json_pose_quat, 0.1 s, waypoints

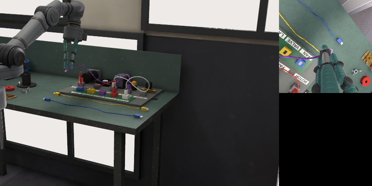R 589 -73 171, -34 -5 -94, -94 2 34, 21. Base. Camera -859 -1101 555, 88 38 -29, 41 -91 3
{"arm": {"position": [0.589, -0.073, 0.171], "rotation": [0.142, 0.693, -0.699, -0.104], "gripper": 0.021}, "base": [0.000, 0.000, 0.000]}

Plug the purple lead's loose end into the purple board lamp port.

{"arm": {"position": [0.608, -0.101, 0.181], "rotation": [0.190, 0.658, -0.729, -0.012], "gripper": 0.000}, "base": [-0.001, 0.000, 0.000]}
